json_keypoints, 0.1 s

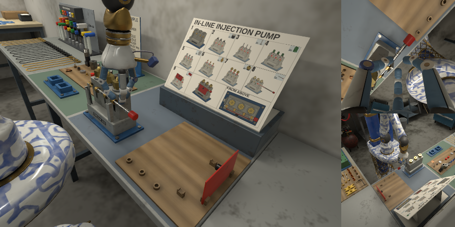R 372 -23 973, -5 2 -100, -99 -11 5, 26, tips 0 -21 147, 18 10 147, -18 11 146. Base. Camera 110 -453 1237, 63 56 -54, 69 -72 7
{"arm": {"points": [378.1, -25.6, 1093.1, 395.0, -20.7, 972.3, 349.7, -25.6, 974.3], "thumb": [0.0, -20.7, 146.5], "index": [17.8, 10.4, 147.1], "middle": [-18.1, 10.8, 146.3]}, "base": [0.0, 0.0, 0.000]}

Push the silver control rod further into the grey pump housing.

{"arm": {"points": [374.2, -46.8, 1093.9, 394.4, -32.4, 974.3, 351.0, -46.8, 973.9], "thumb": [0.0, -21.5, 146.9], "index": [18.2, 10.5, 147.2], "middle": [-18.9, 11.0, 146.3]}, "base": [0.2, 0.0, 0.000]}
